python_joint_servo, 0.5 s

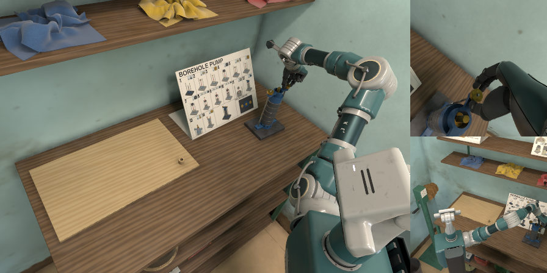R joints 24 137 -67 82 -80 66 -91, 92 -763 236, -1 1 -100, -61 -79 0, 24, tips 15 29 124, 24 67 125, 6 69 126, -9 41 57, -22 41 52. Torso joints 703. Base. Camera 340 259 886, 4 -69 -72, -98 -18 12
arm.servo_j([0.416, 2.387, -1.168, 1.429, -1.402, 1.155, -1.587])
arm.gripper.move(0.024)
arm.move_thumb(0.015, 0.029, 0.124)
arm.move_index(0.024, 0.067, 0.125)
arm.move_middle(0.006, 0.069, 0.126)
arm.move_ring(-0.009, 0.041, 0.057)
arm.move_little(-0.022, 0.041, 0.052)
torso.move(0.703)
base.move(0.000, 0.000, 0.000)

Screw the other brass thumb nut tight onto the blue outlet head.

arm.servo_j([0.421, 2.385, -1.165, 1.430, -1.412, 1.161, -1.568])
arm.gripper.move(0.006)
arm.move_thumb(0.016, 0.044, 0.119)
arm.move_index(0.022, 0.062, 0.123)
arm.move_middle(0.006, 0.060, 0.122)
arm.move_ring(-0.010, 0.041, 0.062)
arm.move_little(-0.020, 0.039, 0.056)
